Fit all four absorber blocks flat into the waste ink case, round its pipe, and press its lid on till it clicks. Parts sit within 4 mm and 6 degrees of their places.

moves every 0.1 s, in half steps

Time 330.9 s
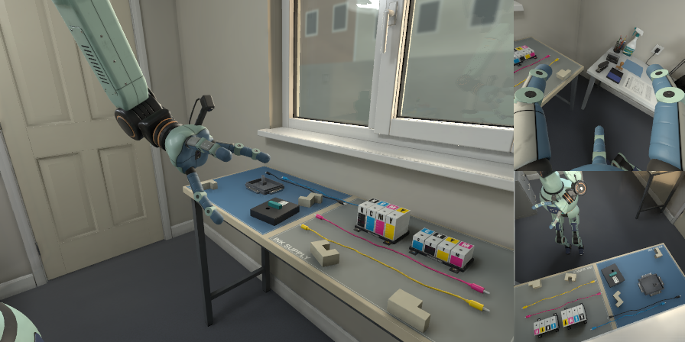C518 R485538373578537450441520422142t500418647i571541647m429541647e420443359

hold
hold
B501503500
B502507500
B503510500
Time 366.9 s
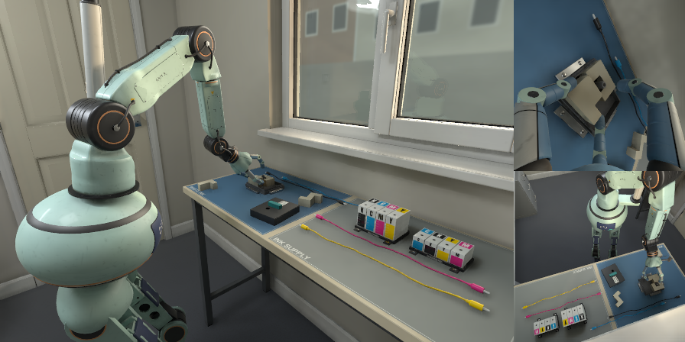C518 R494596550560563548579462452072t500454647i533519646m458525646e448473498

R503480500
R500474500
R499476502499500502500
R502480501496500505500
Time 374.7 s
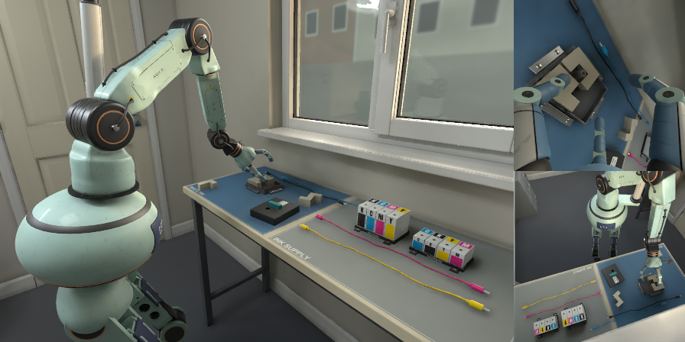C518 R502590543568565535570460441097t500443647i549528647m451528647e447468495

R560494448493536497500
R558498449494536498500
R560500448495538496500
R558500449497538498500
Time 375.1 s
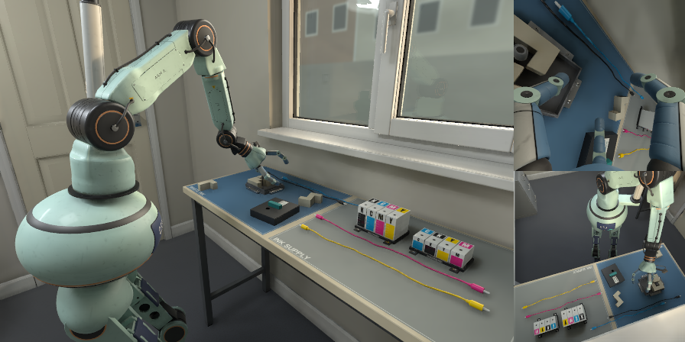C518 R514590531575565513551456426100t500442647i550529647m450529647e450470493

R557500451496538499500
R558502449497538500500
R556502452500538500500
R556502452500538500500
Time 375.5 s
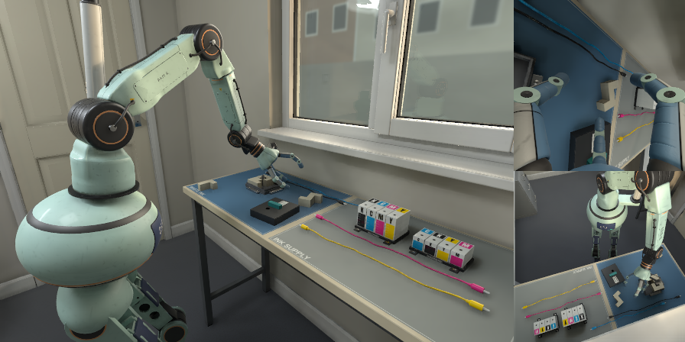C518 R527590520575565491528456415100t500442647i550529647m450529647e454473492

R556502452502536501500
R556502452503536502500
R553502453505536504500
R553502456507536503500
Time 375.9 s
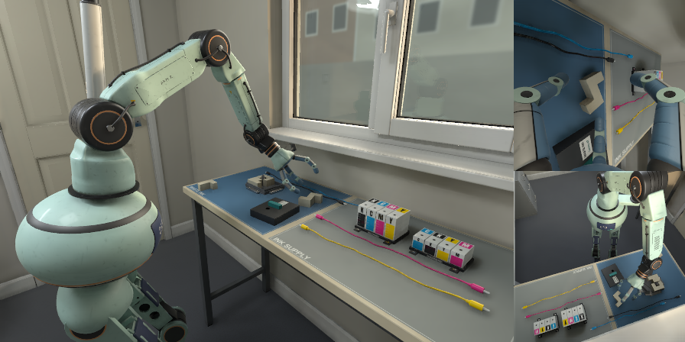C518 R539591509568568473505459409100t500442647i550529647m450529647e460477489

R552504457509534502500
R539512467506526502500
R525516479504516501500
R512512489502508501500
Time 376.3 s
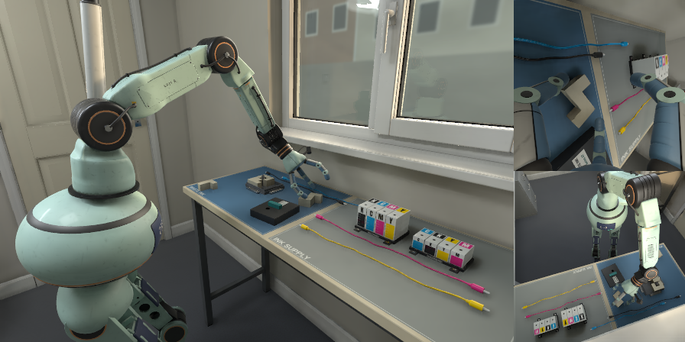C518 R546593502562571465490463407100t500442647i550529647m450529647e466482487

hold
hold
hold
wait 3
R498512499
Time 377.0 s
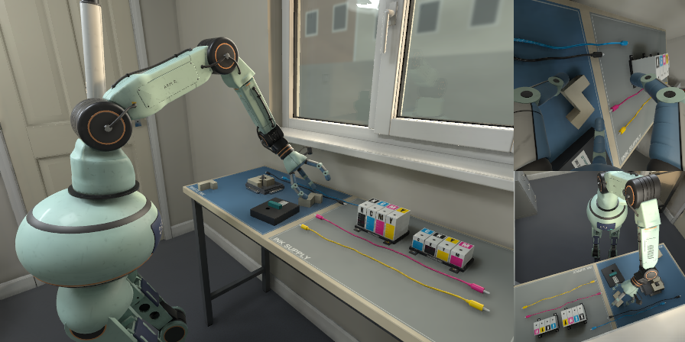C518 R546593502562571465490463408100t500442647i550529647m450529647e466483487

R500524497
R500528497
R501524498
R500514500
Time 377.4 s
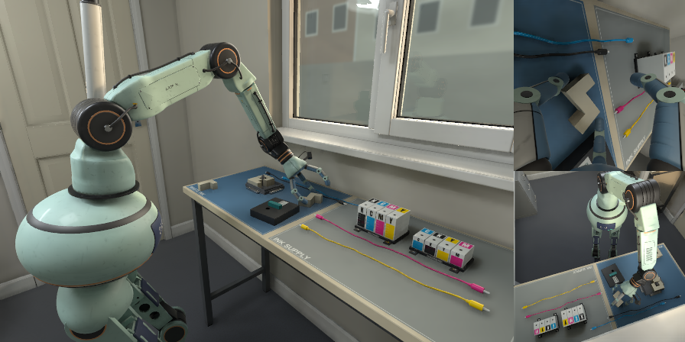C518 R546599502562571465490463408100t500442647i550529647m450529647e467487488

hold
hold
Rt500507500i496497500m504497500
Rt500513500i490494500m509494500
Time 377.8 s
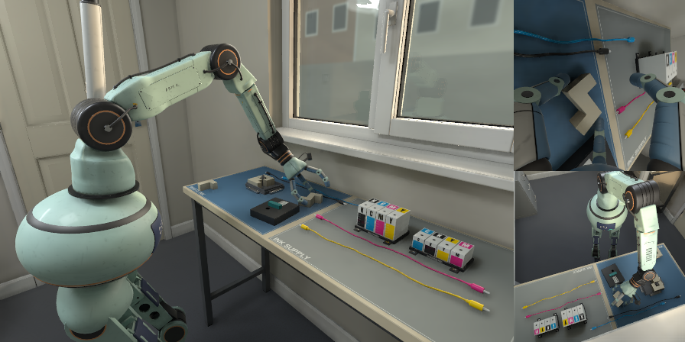C518 R546599502562571465490463408095t500446647i549528647m452528647e467487488

Rm509494500
Ri491495500m509495500
Rt500498500i496498500m500500499
Rt500500499i499500499m500499499
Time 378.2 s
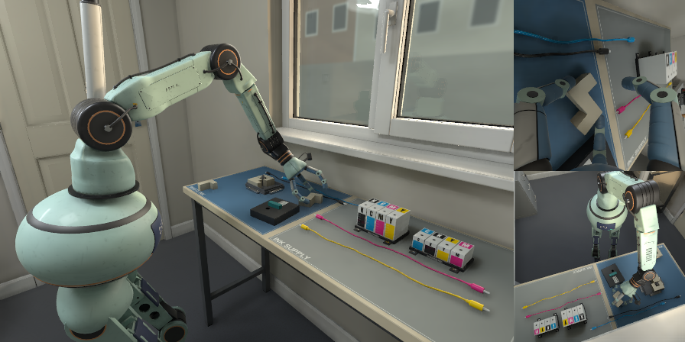C518 R546599502562571465490463408079t500451647i539523647m458525647e467487488

Rt500505499i496498499m504497499
Rt500507499i495497499m507496499
Ri494496499m507495499
Rt500506500m507493500
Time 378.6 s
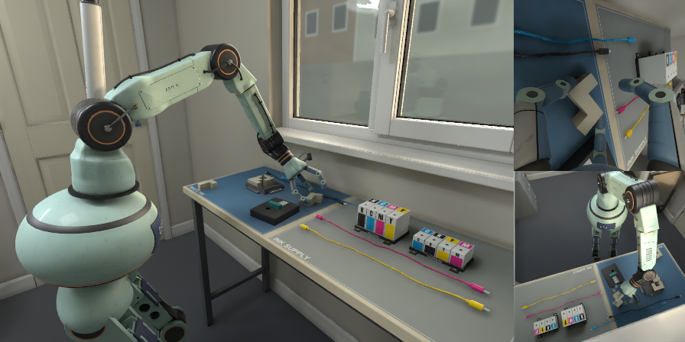C518 R546599502562571465490463408073t500454646i534520646m459526646e467487488

Ri497498500
Rt500506499
Rm506493499
R500496500
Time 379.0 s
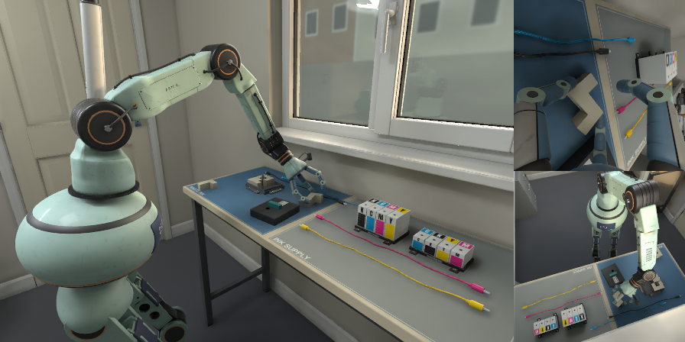C518 R546599502562571465490463408071t500454646i532519646m460525647e467487488

R500474500
R499452502500498500500
R493448505497488498500
R487456510494478495500m505492499
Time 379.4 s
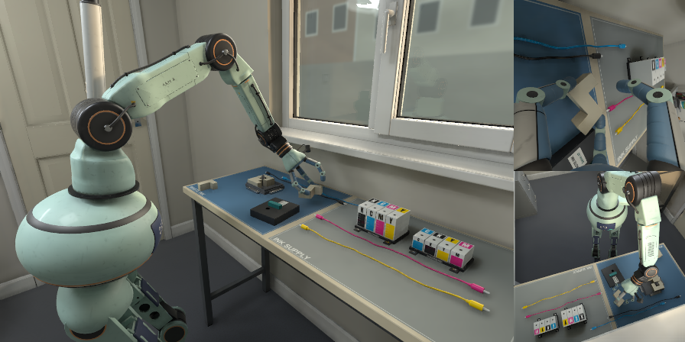C518 R545590502565569468495462408071t500454646i532518646m460525647e465480486

R482470516491470493500
R482482519491466493500
R482490519492462494500
R481492518495462496500
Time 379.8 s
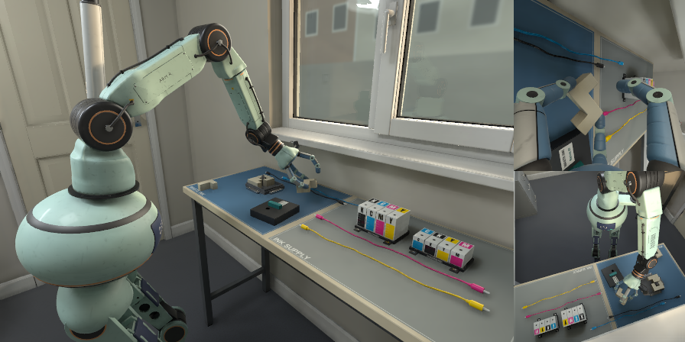C518 R541586507575564482517456412071t500454646i532518646m459525647e461474485

R478494518498462496500
R481494518498462496500
R481496518498462499500
R479496519500462500500
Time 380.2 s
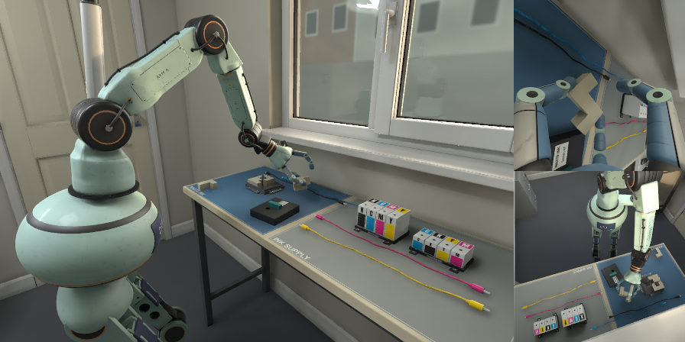C518 R537585512578562503540454421071t500454646i532518646m459525647e460469482

R478496521502462501500
R478496521503462502500
R480498522503462502500
R478498524503460502500m505491499
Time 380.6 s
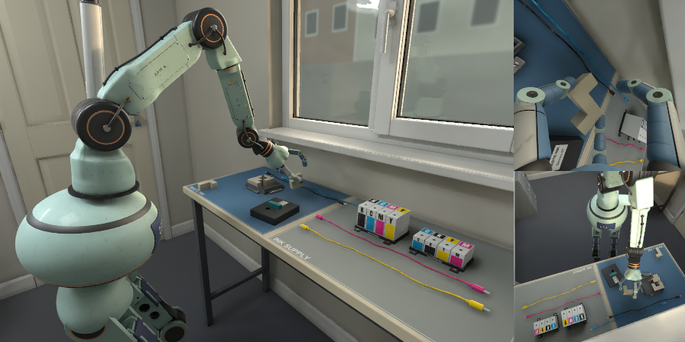C518 R532584517574563526561455434071t500454646i532518646m459525647e460466478

R477500523503460502500
R478500521503462502500
R478498524503460502500
R480498525505460504500
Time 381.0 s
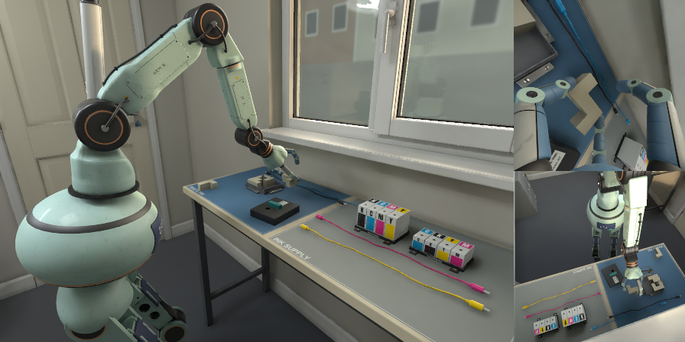C518 R527584523562563547578457454072t500453646i532518646m459524647e461465474

R481500523505462504500
R481500523504462501500
R483498525506462499500
R483500525506460502500
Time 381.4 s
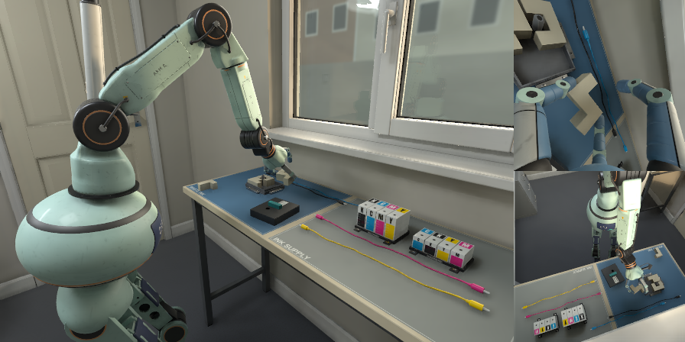C518 R522584529546562564588459477072t500453646i532518646m459524647e464465470

R483500525506460502500
R484500523506462502500
R484500523506462502500
R484500523504462501500
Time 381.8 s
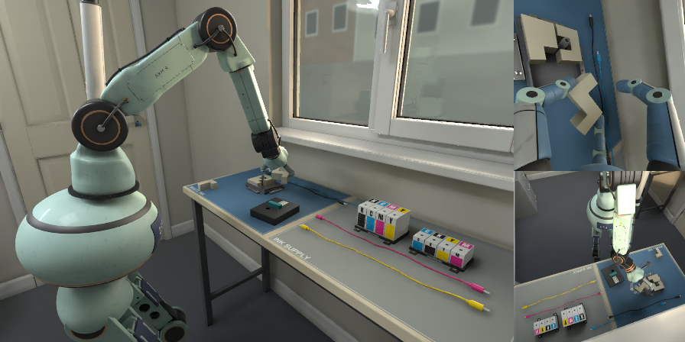C518 R518584534525560576592460501072t500453646i532518646m459524647e468468468

R485500522504462501500
R487500520504460501500
R487500520503460500500
R485502522500460500500
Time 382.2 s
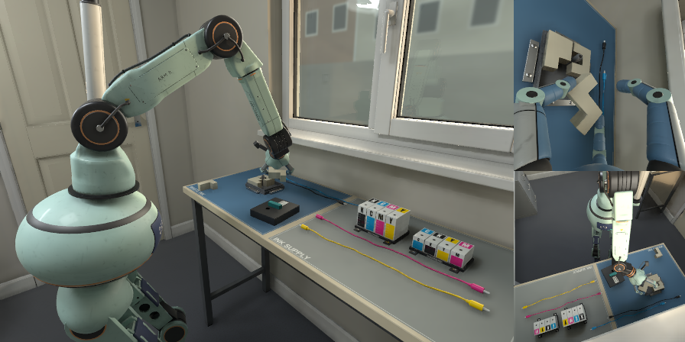C518 R514584539502559581588460527072t500453646i532518646m459524647e471473468

R487500520498462499500
R487500520498462499500
R488500518496462499500
R488502518494462498500
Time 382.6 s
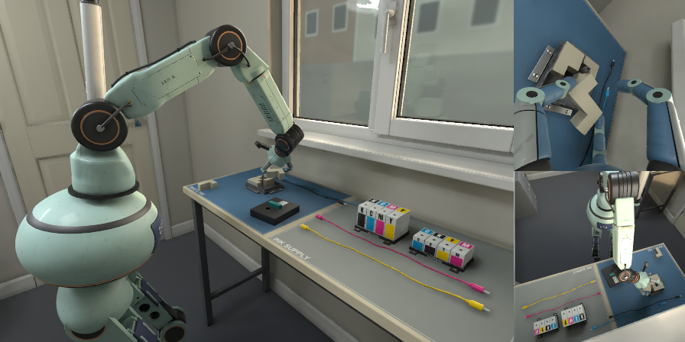C518 R510584543480561576576461552072t500453646i532518646m459524647e474478470

R488500518491462495500
R488500518489464494500
R488500518489464494500
R489504517488466493500
